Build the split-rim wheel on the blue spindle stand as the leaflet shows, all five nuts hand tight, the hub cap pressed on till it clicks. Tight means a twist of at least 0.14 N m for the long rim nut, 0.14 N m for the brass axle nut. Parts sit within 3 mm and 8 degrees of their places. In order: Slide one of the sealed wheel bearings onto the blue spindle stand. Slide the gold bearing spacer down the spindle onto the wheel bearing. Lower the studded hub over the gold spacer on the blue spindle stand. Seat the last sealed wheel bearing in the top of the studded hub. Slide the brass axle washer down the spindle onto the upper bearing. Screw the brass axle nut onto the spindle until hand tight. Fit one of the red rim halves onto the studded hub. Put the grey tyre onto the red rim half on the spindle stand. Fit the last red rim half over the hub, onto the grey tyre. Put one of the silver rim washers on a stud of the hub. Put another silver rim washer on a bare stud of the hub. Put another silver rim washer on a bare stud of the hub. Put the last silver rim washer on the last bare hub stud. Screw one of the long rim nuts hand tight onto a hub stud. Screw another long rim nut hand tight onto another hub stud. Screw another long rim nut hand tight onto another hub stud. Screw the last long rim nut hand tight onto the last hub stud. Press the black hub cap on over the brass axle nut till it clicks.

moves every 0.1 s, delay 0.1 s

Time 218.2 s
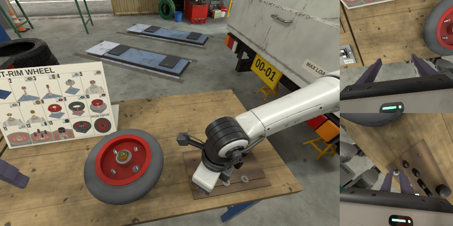C546 R530626290500600501559500581022e600534302 L404594278500600500599500517104e367534213

R468464511e473477509
R453469516e457483514
R445473518e450488514
R443476519e449489510
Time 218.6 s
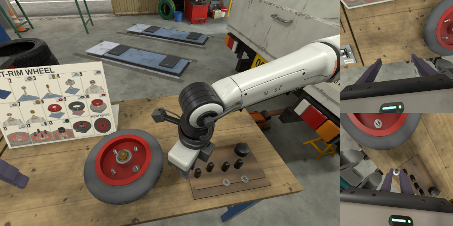C546 R514611295500600499559500581022e588525305 L404594278500600500599500517104e367534213

R442481519
R440486519
R439493519
R440497520
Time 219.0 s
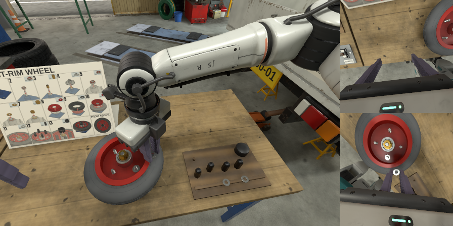C546 R488603304501600499559500581022e564522309 L404594278500600500599500517104e367534213

R444499520
R449500518
R458500515
R469500511
